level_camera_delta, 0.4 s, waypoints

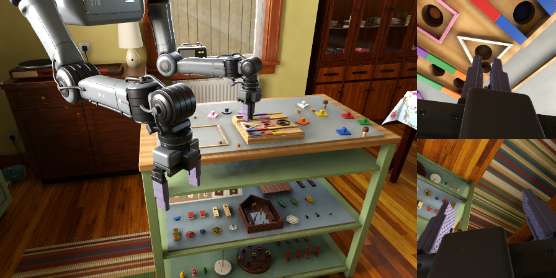R -70 396 517, 0 100 0, -60 0 -80, 94. L 161 459 1099, -1 100 0, -77 -1 -63, 14. Base. Camera 542, 0 45 89, 100 1 0

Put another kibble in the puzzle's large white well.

R499500500500500500500 L507513498500497499498 B500500500
